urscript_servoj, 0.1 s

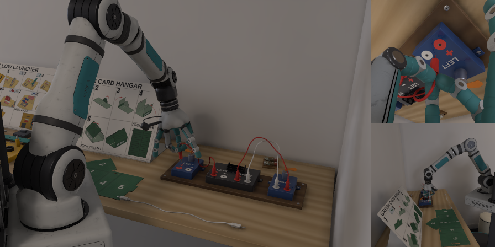R joints -45 24 103 -19 53 21, 485 333 101, 20 -16 -97, 81 58 7, 1, tips 0 -9 131, 89 -29 145, 6 7 132, -5 5 133, -89 -29 145. Torso joints 544. Base. Camera 42 -788 617, 36 87 -33, 93 -37 3
servoj([-0.7827, 0.4233, 1.7916, -0.3259, 0.9217, 0.3715])
rq_move(253)
set_thumb([0.000, -0.009, 0.131])
set_index([0.089, -0.029, 0.145])
set_middle([0.006, 0.007, 0.132])
set_ring([-0.005, 0.005, 0.133])
set_little([-0.089, -0.029, 0.145])
set_torso([0.544])
set_base([0.000, 0.000, 0.0000])

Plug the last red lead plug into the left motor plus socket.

servoj([-0.7579, 0.4267, 1.7902, -0.2590, 0.9062, 0.3083])
rq_move(255)
set_thumb([0.000, 0.002, 0.122])
set_middle([-0.002, -0.003, 0.122])
set_ring([0.004, -0.005, 0.122])
set_little([-0.090, -0.029, 0.145])
set_base([0.000, 0.000, -0.0002])
